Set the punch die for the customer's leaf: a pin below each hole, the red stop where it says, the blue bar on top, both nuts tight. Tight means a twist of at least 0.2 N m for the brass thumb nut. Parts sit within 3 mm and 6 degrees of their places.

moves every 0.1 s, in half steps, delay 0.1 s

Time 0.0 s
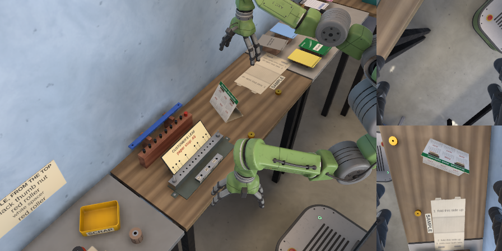C548 R543696522495600496426499568126t518426647i518574647m482574647r482426647e613654493 L530736387494600507600507496126t518574647i518426647m482426647r482574647e606699392

R504498500 L503498499
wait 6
B500501500
B501505501
B502514503
B502524504
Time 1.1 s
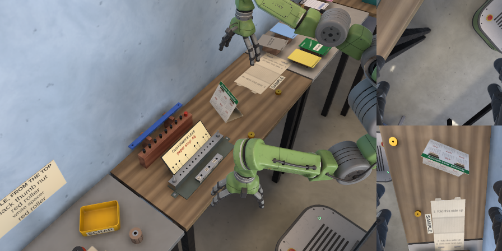C548 R542696522495600496426499568126t518426647i518574647m482574647r482426647e613654493 L530735386494600507600507496126t518574647i518426647m482426647r482574647e606699391

B503532505
B504540507
B505546509
B506552510
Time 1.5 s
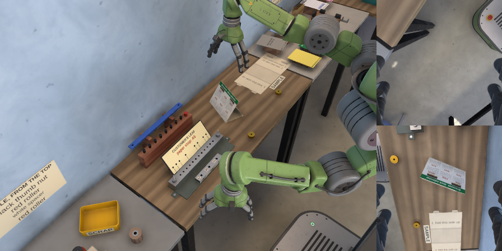C548 R528696510495600496425499566126t518426647i518574647m482574647r482426647e601654483 L518735374493600507600507498126t518574647i518426647m482426647r482574647e596699382

B506555510
B506557510
B506557510
R504498497 B506556510
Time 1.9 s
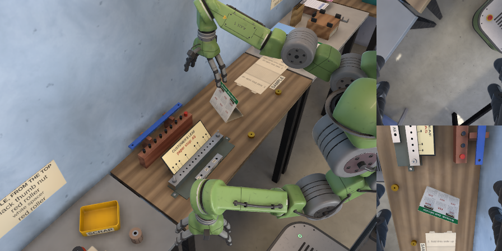C548 R506696490496600496423499564126t518426647i518574647m482574647r482426647e581654467 L500736354493600507600507501126t518574647i518426647m482426647r482574647e578699365

B505553510
B505549509
B505543508
B504536507
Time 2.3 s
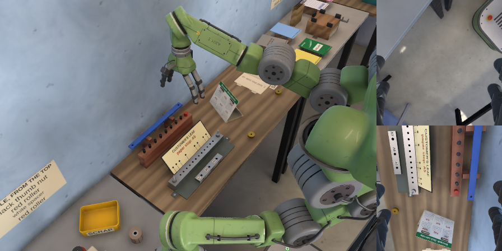C548 R486696471496600496421499562126t518426647i518574647m482574647r482426647e561654450 L484736335493600507600506504126t518574647i518426647m482426647r482574647e562699348

B503529505
B502520503
Le492520498 B501510502
hold
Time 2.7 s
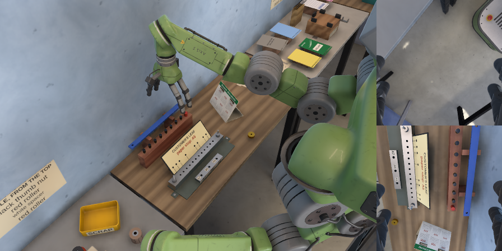C548 R477696461496600496420499561126t518426647i518574647m482574647r482426647e551654440 L477736326493600507600506505126t518574647i518426647m482426647r482574647e553699338

Le490522497
hold
hold
hold
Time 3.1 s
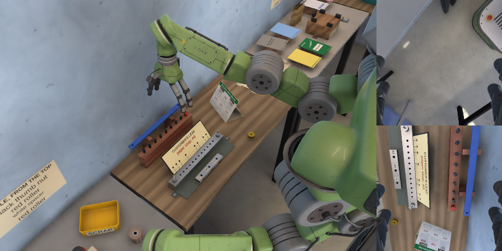C548 R478696462496600495420499561126t518426647i518574647m482574647r482426647e550654439 L478735326493600506600507505126t518574647i518426647m482426647r482574647e552700338

hold
hold
hold
hold
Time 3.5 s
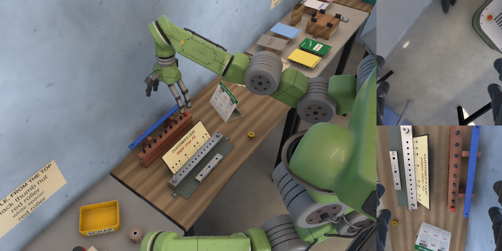C548 R476696461496600496420499560126t518426647i518574647m482574647r482426647e550654439 L477736325493600507600506506126t518574647i518426647m482426647r482574647e552700338

R515506506503500499500t500503500i500498500m500498500r500502500 L500500488493498501500t500497500i500503500m500503500r500497500
R525518509507502499500t500508500i500492500m500492500r500508500 L494506469482494499500t500492500i500509500m500509500r500491500
R541532514514504496500t500512500i500488500m500488500r500512500 L488508443469490499500t500488500i500512500m500512500r500488500
R554546521517504494500t500511500i500489500m500489500r500511500 L485506420456490501500t500489500i500511500m500511500r500489500
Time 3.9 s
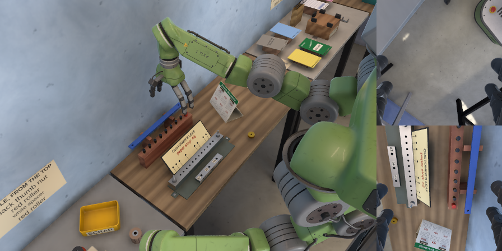C548 R480699463496600499421497561120t518432647i518568647m482568647r482432647e552657439 L476737321494600498599506508120t518568647i518432647m482432647r482568647e551701338

R569558532525504493500t500508500i500489500m500489500r500511500 L481494402442494502500t500492500i500511500m500511500r500489500
R580564541530504492500t500506500i500489500m500489500r500511500 L476476392431498505500t500494500i500511500m500511500r500489500
R585566548534504489500t500504500i500489500m500489500r500511500 L470454398425510506500t500495500i500511500m500511500r500489500
R586564555538502489500t500505500i500489500m500489500r500511500 L460438411423522507500t500495500i500511500m500511500r500489500e502512505
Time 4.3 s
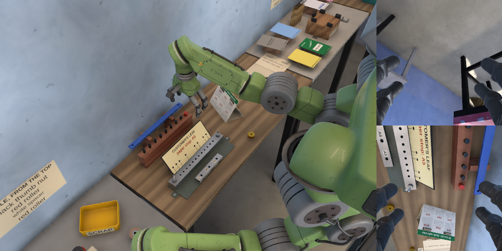C548 R495712471501598518423490562095t518443647i518554647m482554647r482446647e562670435 L470734298493589455599512507095t518557647i518446647m482446647r482554647e547704337

R582560562542496487500t500507500i500489500m500489500r500511500e560560479 L449426435425534504500t500493500i500511500m500511500r500489500e504510505
R579554567546492484500t500508500i500489500m500489500r500511500e532526488 L439422461431544500500t500492500i500511500m500511500r500489500e506518506
R577546575552486481500t500509500i500489500m500489500r500511500e529508489 L427422491436554496500t500491500i500512500m500512500r500488500e509518505
R572536580557478479500t500509500i500488500m500488500r500512500 L420428515440560492500t500491500i500512500m500512500r500488500
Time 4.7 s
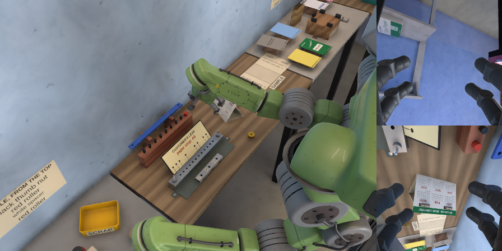C548 R512724486510587548419479555074t518451647i518542647m482542647r482458647e576682430 L458718285474556421596508474074t518549647i518459647m482459647r482541647e547707338

R562520578559468476500t500509500i500488500m500488500r500512500 L417436538442562488500t500491500i500512500m500512500r500488500
R547504572558462471500t500508500i500488500m500488500r500512500 L418444557445562488500t500492500i500512500m500512500r500488500
R526492560555458464500t500511500i500487500m500487500r500513500 L419452574448562487500t500489500i500513500m500513500r500487500
R508486548552456460500t500512499i500488499m500488499r500512499 L423458588451562486500t500488500i500511500m500511500r500489500
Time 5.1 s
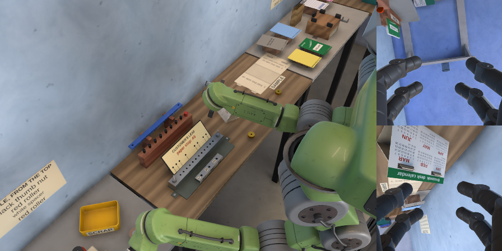C548 R524726503508558581405480524050t518462647i518528647m482528647r482472647e590690425 L438704294442527423575481437050t518538647i518473647m482473647r482527647e548709339

R492478535549456458500t500512499i500494499m500494499r500506499 L430464596450560488500t500488500i500506500m500506500r500494500
R483476522545454456500t500513500i500496500m500496500r500504500 L438468603449558489500t500487500i500504500m500504500r500496500
R473474512543454453500t500503500i500495499m500495499r500505499 L446472609449556492500t500495499i500508498m500508498r500492498
R466476504539456451500t500513495i500477491m500477491r500523491 L453474612452552496500t500485494i500524490m500524490r500476490
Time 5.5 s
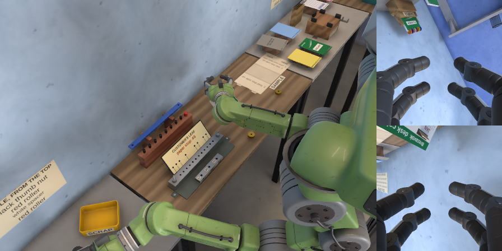C548 R520721510491527596401509488026t518477647i518519647m482519647r482481647e597696423 L422696316416509447541448425026t518523647i518481647m482481647r482519647e549710339

R460478494539456451500t500503500i500499500m500499500r500501500 L462474616450550499500t500496500i500499500m500499500r500501500
R457482487539458451500t500509498i500491497m500491497r500509497e525548493 L470474619451550502500t500490497i500509496m500509496r500491496e502482501
R453484481537460450500t500517494i500484491m500483491r500517491 L479474619450548507500t500503503i500487505m500489504r500511504
R450486474538460448500t500499501i500508502m500508502r500492502 L487474621450546511500
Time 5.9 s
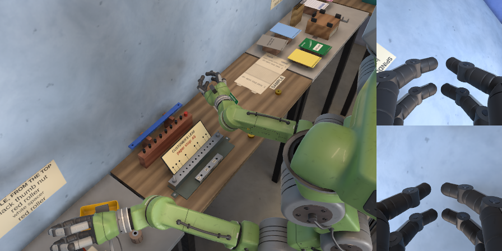C548 R510716509467508594420551468008t518485645i518509644m482509644r482491644e602702421 L414691341402496479516422439006t518514644i518492643m482491643r482509643e549708340

R450490467540460449500i500513505m500512504r500488504 L495472623450544516500t500505502
R450496463542460450500 L502472623450542520500
R449498460542460450500 L510470620451540525500
R448502457544462451500 L519468621454538529500m500499500r500501500
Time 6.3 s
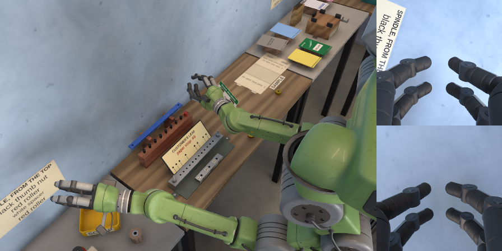C548 R498714501442499581456585470018t518483646i518516646m482517646r482483646e605704420 L412684369402483513512406467020t518518646i518482647m482483647r482517647e548706341

R452506455544462454500 L527472619454538534500
R453508453544462454500 L534474620452536537500
R457510453548462456500 L543476616454534541500
R462512453549460458500 L548478614457534544500
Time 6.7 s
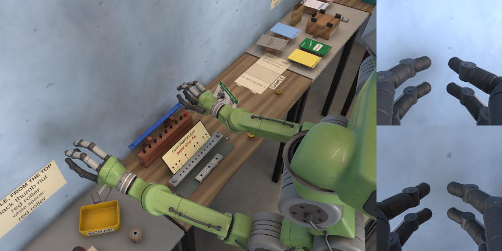C548 R486715490421499562495600496019t518482646i518517647m482518646r482482646e605703421 L418678395416470545532405495020t518518646i518482647m482482647r482518647e544706342

R467516456549460461500e501504503 L555482611457534547500e472508514
R468516459551460462500 L560488609458534550500
R472516464552458465500 L566500603459534553500
R476518468553456468500 L568512600456536553500
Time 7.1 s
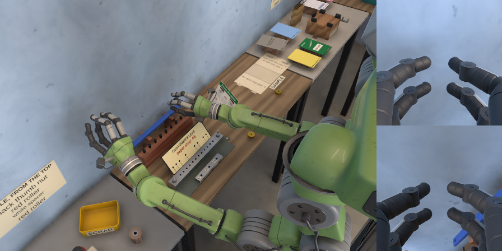C548 R478720480407506537520591536019t518482646i518517647m482518646r482482646e605705422 L430675420442463573563423511020t518518646i518482647m482482647r482518647e538709345

R479520472554456469500 L565530592456536553500
R481520476553454470500 L563548584455538552500
R481518480552454472500 L554566572451540550500
R481518485551452474500 L544578557448540549500
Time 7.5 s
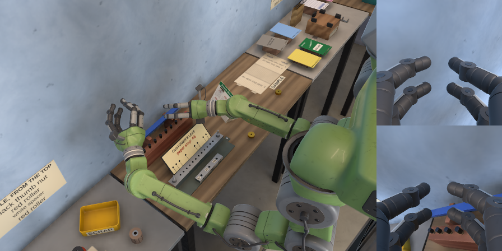C548 R473725474402519510520563575019t518482646i518517647m482518646r482482646e601708426 L445683440477475594590458511020t518518646i518482647m482482647r482518647e531709350

R484518488550450476500 L529594542442538543500
R488516493550450476500 L518604529435536539500
R489516496548450472500 L510610519429532533500
R491518500546452466500 L504612514425524527500
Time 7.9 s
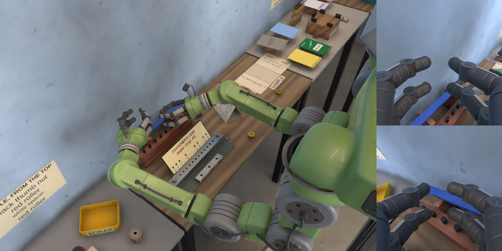C548 R470729471408537485496528596019t518482646i518518647m482518646r482482646e592706434 L451706449506516598599489496020t518518646i518482647m482482647r482518647e519704355

R492518502545456461500 L501608510424516521500
R492520502541462459500 L501598507428510517500
R492520502529476468500 L500582504449504513500
R496524500514490483500 L498566503471500507500
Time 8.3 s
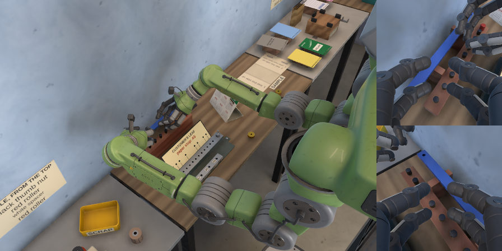C548 R468735472429566477470502595019t518482646i518518647m482518646r482482646e578696442 L450730451510564576599499487020t518518646i518482647m482482647r482518647e511697363

R501524498504498493500 L500546500486500504500
R501518498 L503528499
R503510499 L503512499
R503502499
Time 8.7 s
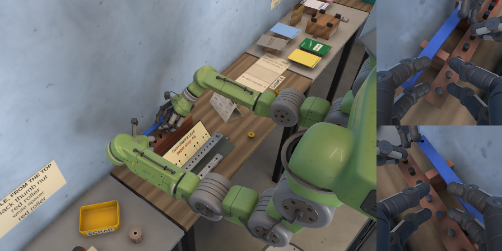C548 R467740472433571477468500595019t518482646i518518647m482518646r482482646e574694443 L450740451509571570599500487020t518518646i518482647m482482647r482518647e510697366

hold
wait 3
R504496497 L505496498
hold
hold
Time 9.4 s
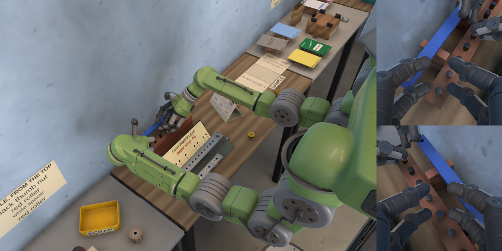C548 R467740472433571477468500595019t518482646i518518647m482518646r482482646e574694443 L450740451509571570599500487020t518518646i518482647m482482647r482518647e511697366

R503498499
hold
R503500499 L501500498
R501508498 L501510498
R501518498t500502500i500497500m500498500r500502500 L501518498501500498500t500498500i500504500m500503500r500497500
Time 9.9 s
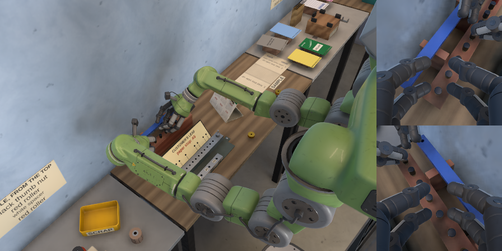C548 R467740472433571477468500595019t518482646i518518647m482518646r482482646e574694443 L450740451509571570599500487020t518518646i518482647m482482647r482518647e511697366

R501522498t500504500i500495500m500495500r500505500 L503522499t500495500i500506500m500505500r500495500
R502518501i500495500 L503520499m500505500
R503510499t500504500i500494500m500495500r500505500 Lt500496500i500506499m500505500r500495500
Rt500504500i500494500m500495500r500505500 Lt500496500i500506499m500505500r500495500
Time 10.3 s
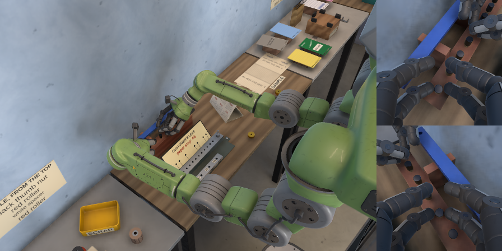C548 R467745472433571477468500595011t518486646i518513647m482514646r482486646e574695444 L450745451510571570599499487011t518514646i518487647m482486647r482514647e510698366

Rt500504500i500494499m500495500r500505500 Lt500496500i500506500m500505500r500495500
Rt500504501i500494500m500501500r500500499 Lt500496500i500505500m500500499r500500499
Rt500504501i500495500m500501500r500499500 Lt500496500i500505500m500500499r500500499
Rt500504500m500500499 L501500498t500496500i500503500
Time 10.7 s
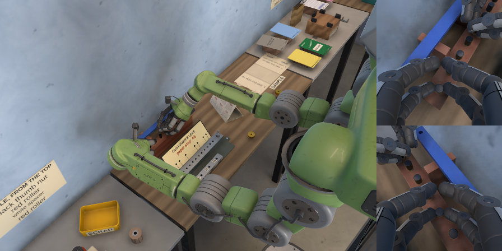C548 R467745471433571477468500595000t518491647i518506647m482513647r482487647e574696443 L450745451509571570599500487000t518509646i518494647m482487647r482513647e510698366

Rt500501499i500498499m500497499r500502499 Lt500495500
Rt500505497i500493496m500491497r500508497 Lt500497498i500506497m500506498r500494498
Lt500498498i500506497
Rt500503499i500495498m500494498r500506498
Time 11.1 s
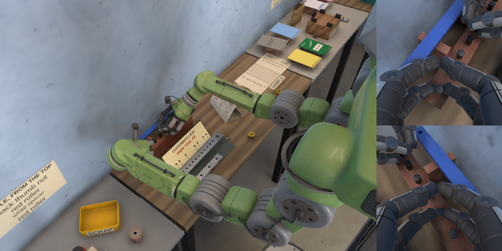C548 R467745471433571477468500595000t518492646i518505646m482511647r482488646e574696443 L450745450510571570599500487000t518507647i518494647m482488647r482512646e510698366

Ri500496498
R503496499 L503496499
R503484499 L503484499
R504470497 L505470498
R517454491 L519454490
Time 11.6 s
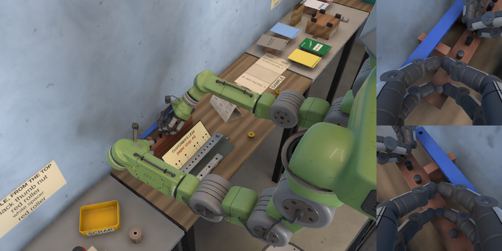C548 R467744471433571477468500595000t518492647i518505646m482511647r482488646e574695443 L450744450509571570599500487000t518508646i518495646m482488646r482512646e510698366

R537444479 L535444478
R558446466i500496498 L555444467500498500500
R575456457 L575454457
R584478453500500500500 L585476451500500500500
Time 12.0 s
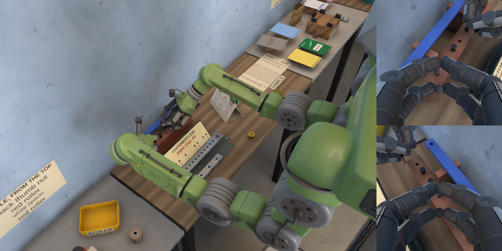C548 R474733468433571478468500595000t518492647i518505646m482511647r482488646e581696439 L456734447508571570599500488000t518508646i518495646m482488646r482512646e517699362

R585502454 L585502451500500500500
R579534457498500499500 L578532454
R570554461 L570554461
R560562467 L560562467t500498499i500504498
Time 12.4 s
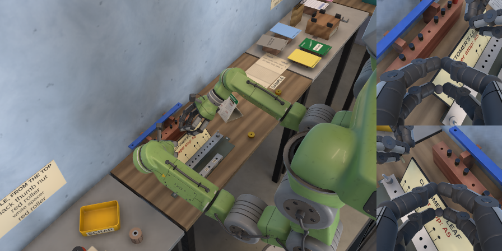C548 R491733458432570478469499595000t518492647i518505646m482511647r482488646e597700429 L474733436507571570599501489000t518508646i518495646m482488646r482512646e534704352

R549560475500500500500 L547560474
R530548483t500502498 L528548483500500500500
R514534492 L514534492
R504518497i500497498 L504516497
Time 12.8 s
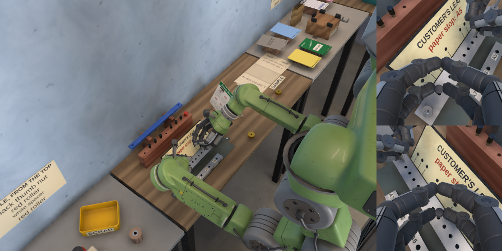C548 R501745452432570478469500595000t518492646i518505646m482511647r482488646e607705422 L484746431508571570599500489000t518508646i518495646m482488646r482512646e544709346

Rt500502499
Ri500497499
hold
hold
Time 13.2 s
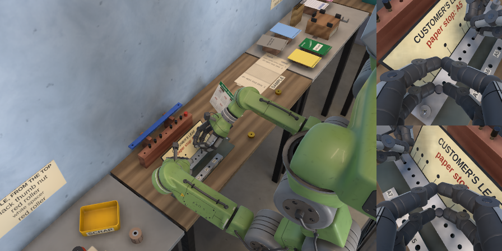C548 R502748452433571478469500595000t518492646i518505646m482511647r482488646e608706422 L484748430508571570599500489000t518508646i518495646m482488646r482512646e544710346

hold
hold
Lt500498499
R501502498 L501502498
R501506498500502500500 L501506498
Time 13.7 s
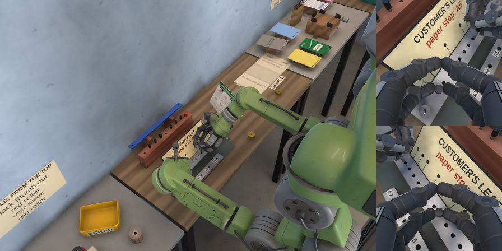C548 R502748452433571478469500595000t518492646i518505646m482511647r482488646e608706422 L484748430508571570599500489000t518508646i518495646m482488646r482512646e544710346

R501508498 L501508498
R503508499 L501508498
R503508499 L501510498
R503508499 L503510499
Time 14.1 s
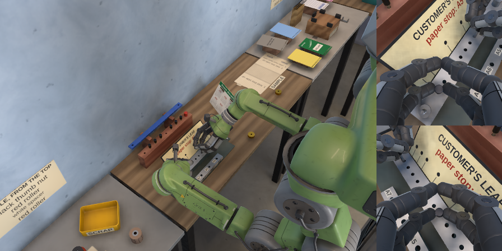C548 R502750452433571479470500595000t518492646i518505646m482511647r482488646e608707422 L484750430508571570599500489000t518508646i518495646m482488646r482512646e544710346

R501508498t500503499 L503510499
R501508498 L503508499
R503508499 L501508498
R503508499 L501510498
